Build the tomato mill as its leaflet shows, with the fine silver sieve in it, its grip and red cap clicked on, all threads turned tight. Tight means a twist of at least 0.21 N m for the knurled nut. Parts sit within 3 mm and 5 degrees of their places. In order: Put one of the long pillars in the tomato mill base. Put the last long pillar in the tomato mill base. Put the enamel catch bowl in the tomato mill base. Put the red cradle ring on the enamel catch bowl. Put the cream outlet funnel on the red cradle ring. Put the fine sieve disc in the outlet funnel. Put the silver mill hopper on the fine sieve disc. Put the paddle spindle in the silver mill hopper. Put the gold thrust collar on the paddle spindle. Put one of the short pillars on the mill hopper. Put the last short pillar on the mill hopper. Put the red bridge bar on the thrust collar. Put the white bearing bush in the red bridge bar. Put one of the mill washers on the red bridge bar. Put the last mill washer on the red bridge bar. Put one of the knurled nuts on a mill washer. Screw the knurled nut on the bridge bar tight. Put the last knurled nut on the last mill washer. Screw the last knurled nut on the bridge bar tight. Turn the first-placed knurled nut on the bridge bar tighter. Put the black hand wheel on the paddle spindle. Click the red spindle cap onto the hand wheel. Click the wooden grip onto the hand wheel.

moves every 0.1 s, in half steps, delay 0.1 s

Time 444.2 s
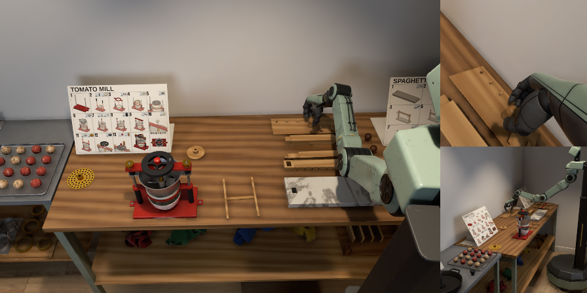C545 R599772564500600500472500596034t520530649i531583650m508582650r487548579e606721451

Rt500504500i500496500m500495500
Rt500504500i500496500m500495500
Rt500504500i500496500m500495500
Rt499504500i500496500m500495500
Rt499500500i500496500m500499500
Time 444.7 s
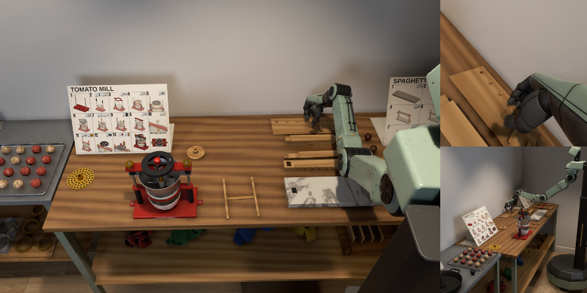C545 R599772564500600500472500596022t520535649i531577650m508575650r487548579e606721451

Ri500496501
Ri500496500m500501499
Ri500495500
Rt500504499i500498499m500498499
Rt501509498i499497499m500496499r500500498
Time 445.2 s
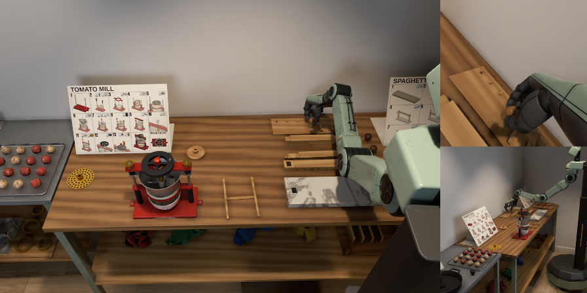C545 R599772564500600500472500596021t519533649i531572650m508576649r487548579e606721451

R499498497t501510498r500500496
R487486488i499496499
R470474479t501510498m499496499r500500496
R444466462500496500500i499495498r500500497
R425462446500494500500t501511497i499494498m500495498r500500497
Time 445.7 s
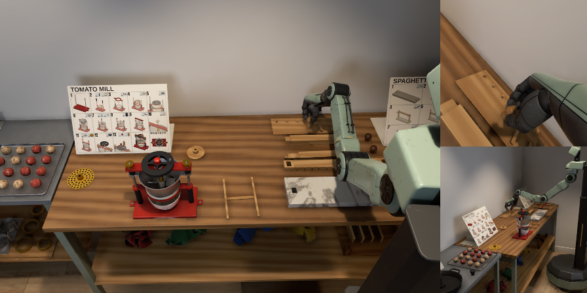C545 R592767559500600500471500596019t519536649i531573650m508575650r487548574e603726447

R419462439498494499500t501512497i499493498m500494498r500501497
R416462440497494501500r500501497
R416462440497494501500r500501497
R416462440498494499500r500501497
R414464440498494499500
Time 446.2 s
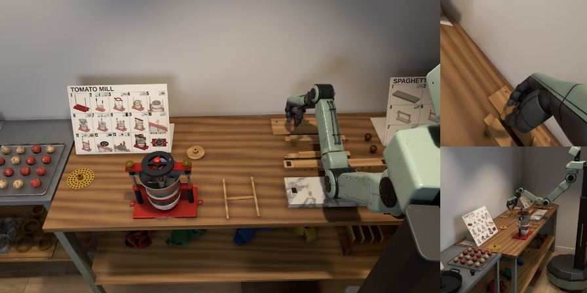C545 R569756543501600501466499594018t519536649i531572650m508574650r487550570e593734437

R414462440497494501500
R416462440497494501500r500502499
R416462440498494499500
R416464440497494501500
R416462440497494501500
